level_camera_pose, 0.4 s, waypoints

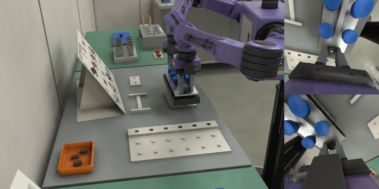R 120 488 1239, 0 100 0, -88 0 47, 27. L 142 488 1019, 0 100 0, 99 0 16, 28. Base. Camera 595, -2 44 90, 100 5 0
R530622560500600500412500547027 L535622505500600500599500516028 B500500500

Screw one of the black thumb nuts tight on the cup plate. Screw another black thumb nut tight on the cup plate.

R530622560500600500502500600017 L536622505500600500558500419018
